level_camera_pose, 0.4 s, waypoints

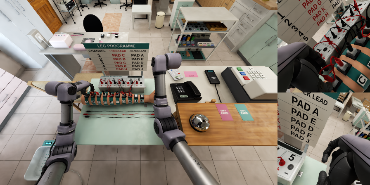R 111 508 450, -21 98 -5, 5 6 100, 9, tips 16 29 108, 22 63 109, 5 43 74, -11 40 66, -27 38 59. L -356 589 340, 0 100 0, -39 0 -92, 25, tips 15 -27 124, 22 -67 126, 5 -67 125, -11 -40 66, -27 -38 59. Base. Head 0 60. Camera 1579, 0 87 50, 100 0 0
R528627363479598495505506600009t500500500i500500500m500500500r500500500l500500500 L411647335500600500461500408025t500500500i500500500m500500500r500500500l500500500 B500500500 E500500

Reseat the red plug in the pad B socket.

Rm500500499 L411650335500600500461500408025t500499500i500501500m500501500 E501500
